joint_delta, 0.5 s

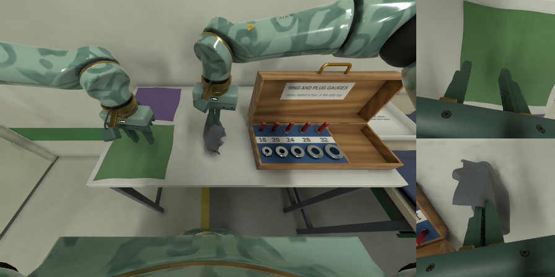R joints 115 14 -105 97 -102 93 -120, 447 -19 153, -1 0 -100, 15 99 -1, 3. L joints 125 47 -120 125 -105 85 -140, 397 201 128, 0 1 -100, 12 99 1, 38. Torso joints 313. Base. Head 0 54. Camera 149 0 479, 58 0 -81, 0 -100 0

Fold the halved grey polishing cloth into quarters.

R509507503506505507496502 L500500500500500500501500 B500500500 E500500
